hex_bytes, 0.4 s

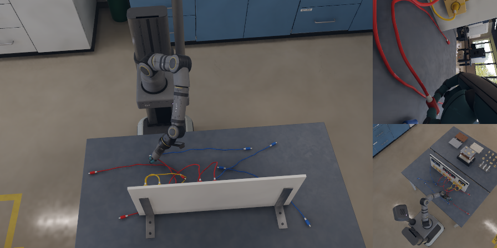R -222 1534 791, -43 86 27, -53 0 -85, 2, tips 14 28 90, 16 50 92, 5 36 56. Base. Camera 1574, -3 84 54, 100 3 0

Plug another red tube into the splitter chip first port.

7F08047FD800800800FE38008008008008008008008007ED800800800
